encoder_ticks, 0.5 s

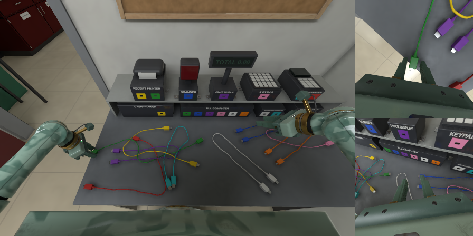R joints -7 49 10 123 84 -77 9, 429 -336 195, 58 36 -73, 52 -85 0, 33. L joints 4 46 -10 97 81 -98 -17, 377 399 19, 8 -13 -99, -84 -54 0, 33. Torso joints 398. Base. Head 0 53. Camera 120 0 627, 60 0 -80, 0 -100 0
1968,2607,2166,3452,3005,1171,2150,33,2095,2576,1933,3150,2974,939,1860,33,398,0,0,2048,2049,2652

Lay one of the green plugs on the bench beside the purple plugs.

1968,2607,2166,3452,3005,1171,2150,33,2093,2572,1932,3144,2966,946,1853,0,398,0,0,2048,2048,2652
